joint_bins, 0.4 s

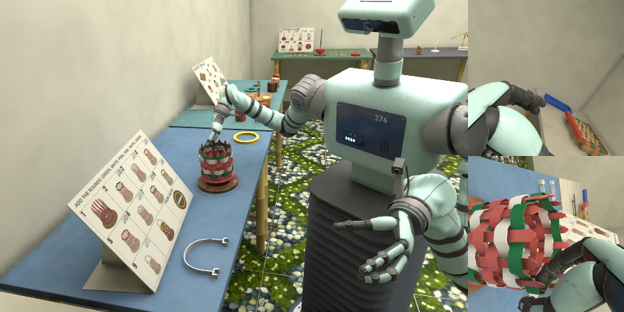R joints -23 35 63 124 117 -103 -44, 252 -539 148, 40 -35 -85, 67 74 1, 31, tips 18 21 105, 17 55 105, 3 73 105. L joints 22 18 -5 142 18 -86 130, 503 199 295, 80 -58 -15, -58 -81 -3, 81, tips 13 10 103, 18 -89 104, 3 -89 105. Torso joints 233. Base. Camera 856 366 641, -56 -69 -46, -76 64 -5

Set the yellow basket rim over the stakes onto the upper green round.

120 145 140 131 143 128 144 117 129 127 128 129 132 128 128 128 128 129 128 129 129 129 126 128 255 128 128 128 128 128 128 128 128 128 127 128 128 128
